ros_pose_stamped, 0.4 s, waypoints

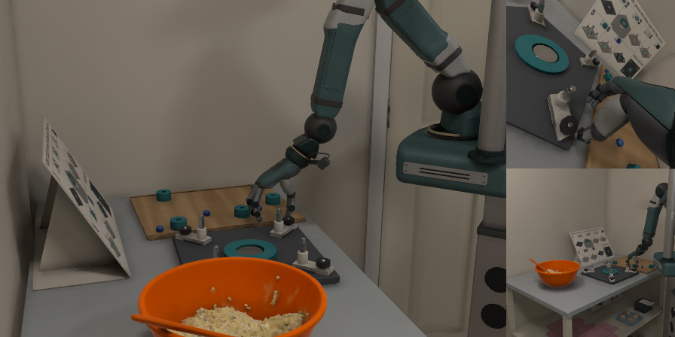R 403 275 48, 0 0 -100, 80 60 0, 56, tips 12 9 124, 24 79 125, 6 80 125. Base. Camera -314 1590 606, 48 -83 -28, -86 -50 0
pose: {position: {x: 0.4027, y: 0.2749, z: 0.0480}, orientation: {x: 0.448, y: 0.894, z: 0.001, w: 0.001}}
gripper: {position: 0.0558}
thumb: {thumb_x: 0.0123, thumb_y: 0.0086, thumb_z: 0.1242}
index: {index_x: 0.0241, index_y: 0.0792, index_z: 0.1255}
middle: {middle_x: 0.0061, middle_y: 0.0795, middle_z: 0.1250}
base: {forward: 0.0000, left: 0.0000, turn_left: 0.000}

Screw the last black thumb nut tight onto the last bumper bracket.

pose: {position: {x: 0.3939, y: 0.2686, z: 0.0468}, orientation: {x: 0.427, y: 0.904, z: 0.005, w: 0.021}}
gripper: {position: 0.0398}
thumb: {thumb_x: 0.0146, thumb_y: 0.0130, thumb_z: 0.1242}
index: {index_x: 0.0239, index_y: 0.0753, index_z: 0.1255}
middle: {middle_x: 0.0061, middle_y: 0.0768, middle_z: 0.1250}
base: {forward: -0.0001, left: 0.0000, turn_left: 0.000}
